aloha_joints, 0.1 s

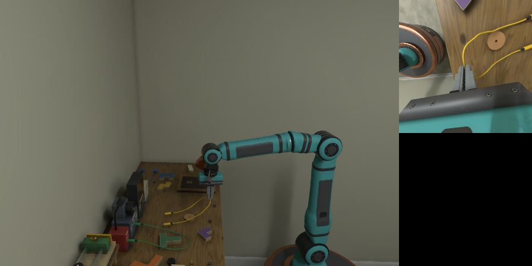R joints -6 -3 100 0 83 91, 624 56 983, 0 0 -100, 100 9 0, 3. Camera 694 1312 1731, -1 -95 -32, -100 1 2
[-0.100, -0.051, 1.754, -0.001, 1.440, 1.584, 0.02]

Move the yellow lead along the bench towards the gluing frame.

[-0.102, -0.018, 1.699, 0.004, 1.455, 1.594, 0.00]
